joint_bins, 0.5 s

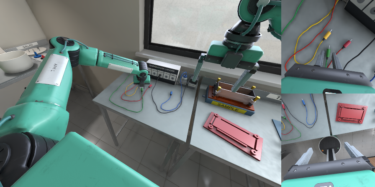R joints 110 24 -81 101 -68 103 -99, 499 -45 1207, 0 0 -100, 0 -100 0, 110. L joints 103 44 -124 92 78 -60 81, 691 326 900, 30 15 -94, 46 -89 0, 27. Torso joints 632. Camera 129 40 1428, 64 34 -69, 47 -89 0

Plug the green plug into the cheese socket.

128 128 128 128 128 128 128 255 120 126 128 124 125 132 131 63 128
